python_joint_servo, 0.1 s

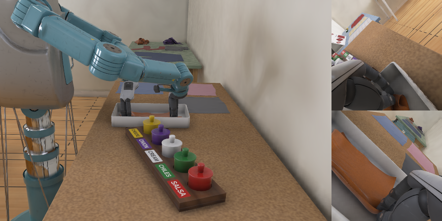R joints 65 38 -74 65 104 -58 -65, 537 -203 25, 0 0 -100, 20 98 0, 0, tips 14 40 123, 21 50 125, 4 55 123. L joints 68 -3 -92 75 81 -49 -29, 354 -166 27, 0 0 -100, 21 98 0, 0, tips 17 -50 122, 21 -63 124, 2 -50 125. Torso joints 359. Base. Camera 228 -1358 458, 22 92 -32, 97 -22 3
right.servo_j([1.135, 0.663, -1.283, 1.142, 1.815, -1.013, -1.143])
right.gripper.move(0.000)
right.move_thumb(0.014, 0.040, 0.123)
right.move_index(0.021, 0.050, 0.125)
right.move_middle(0.004, 0.055, 0.123)
left.servo_j([1.186, -0.046, -1.609, 1.312, 1.418, -0.856, -0.513])
left.gripper.move(0.000)
left.move_thumb(0.017, -0.050, 0.122)
left.move_index(0.021, -0.063, 0.124)
left.move_middle(0.002, -0.050, 0.125)
torso.move(0.359)
base.move(0.000, 0.000, 0.000)

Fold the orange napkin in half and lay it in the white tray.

right.servo_j([1.132, 0.667, -1.278, 1.135, 1.819, -1.018, -1.154])
right.move_thumb(0.018, 0.062, 0.114)
right.move_index(0.019, 0.030, 0.116)
right.move_middle(0.004, 0.053, 0.122)
left.servo_j([1.182, -0.059, -1.609, 1.296, 1.418, -0.856, -0.515])
left.move_thumb(0.018, -0.068, 0.113)
left.move_index(0.020, -0.052, 0.120)
left.move_middle(0.005, -0.042, 0.121)
